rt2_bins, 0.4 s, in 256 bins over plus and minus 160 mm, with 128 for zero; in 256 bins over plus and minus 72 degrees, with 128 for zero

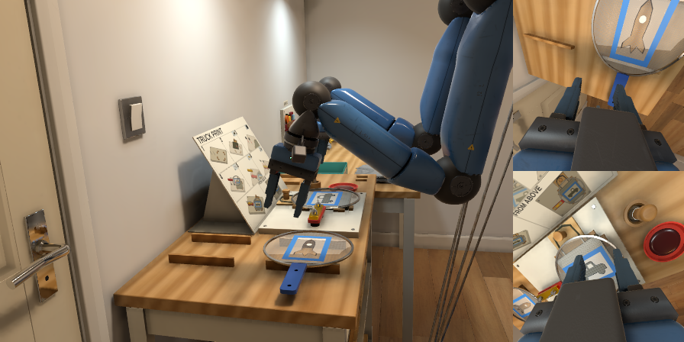R 487 -243 133, 22 6 -97, -39 -91 -14, 47. L 470 282 151, 29 5 -96, -96 2 -29, 54. Base. Camera 257 1170 443, 28 -93 -23, -96 -27 -6

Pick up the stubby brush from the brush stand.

0 137 73 142 116 122 177 127 128 128 128 128 128 128 110 128 128 128
